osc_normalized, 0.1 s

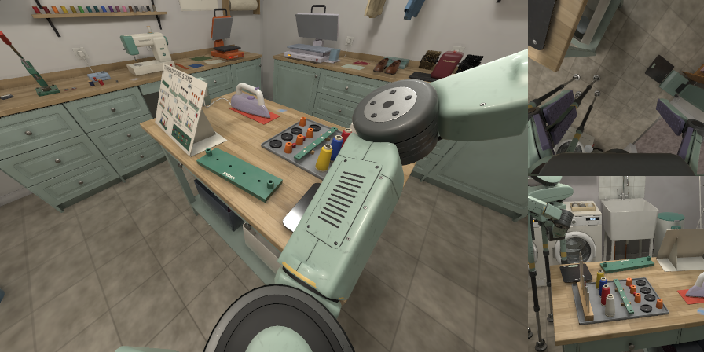R 353 -412 1146, 0 0 -100, 0 -100 0, 120. Base. Head 11 44. Camera 236 14 1351, 70 13 -70, 18 -98 0

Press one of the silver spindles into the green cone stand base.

[0.000, 0.000, 0.000, 0.000, 0.000, 0.000, -1.00, 0.000, -0.020, 0.008, 0.000, 0.000]
